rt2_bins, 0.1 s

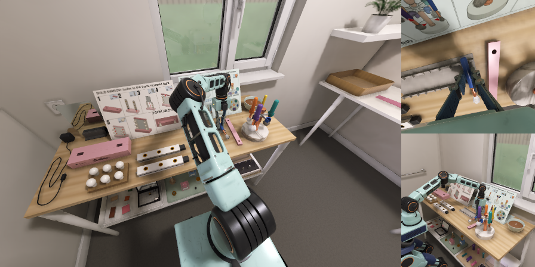R 561 -210 33, -16 0 -99, 0 -100 0, 15. Base. Head -18 47. Camera -4 110 622, 65 -21 -73, -31 -95 0

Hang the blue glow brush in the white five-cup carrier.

0 128 128 128 128 128 128 255 128 128 128 128 128
